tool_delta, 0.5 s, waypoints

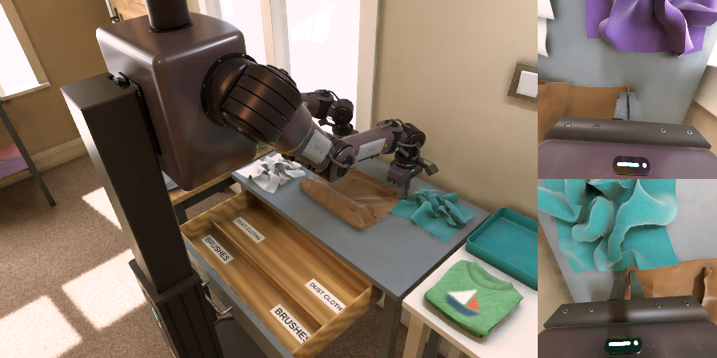R 338 799 946, 1 100 1, -79 2 -62, 9. L 183 799 1137, 2 100 1, 79 -2 61, 2. Base. Camera 1613, -6 59 80, 100 10 0

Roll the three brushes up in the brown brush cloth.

R501502494500500500499 L501498495500500500501 B500500500
